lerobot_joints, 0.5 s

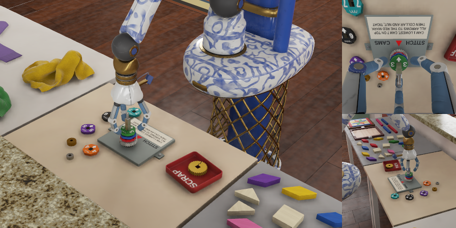R joints -5 38 -6 105 6 37 -64, 524 8 84, 1 0 -100, 50 87 1, 58, tips 0 -37 146, 32 19 146, -32 19 147. Torso joints 489. Base. Camera 1387 925 980, -62 -54 -56, -66 75 2
{"j1.pos": -5.5, "j2.pos": 38.3, "j3.pos": -5.7, "j4.pos": 104.6, "j5.pos": 6.0, "j6.pos": 36.8, "j7.pos": -63.7, "grip.pos": 41, "thumb_x.pos": 0.0, "thumb_y.pos": -37.0, "thumb_z.pos": 146.4, "index_x.pos": 31.9, "index_y.pos": 18.6, "index_z.pos": 146.4, "middle_x.pos": -32.1, "middle_y.pos": 18.8, "middle_z.pos": 146.7, "t1.pos": 489.0, "forward.pos": 0.0, "left.pos": 0.0, "turn_left.pos": 0.0}

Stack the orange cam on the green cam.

{"j1.pos": -3.4, "j2.pos": 33.9, "j3.pos": -6.3, "j4.pos": 96.4, "j5.pos": 4.7, "j6.pos": 49.5, "j7.pos": -64.8, "grip.pos": 42, "thumb_x.pos": 0.0, "thumb_y.pos": -37.3, "thumb_z.pos": 146.4, "index_x.pos": 32.3, "index_y.pos": 18.8, "index_z.pos": 146.4, "middle_x.pos": -33.1, "middle_y.pos": 19.3, "middle_z.pos": 146.7, "t1.pos": 488.8, "forward.pos": -0.1, "left.pos": 0.0, "turn_left.pos": 0.0}
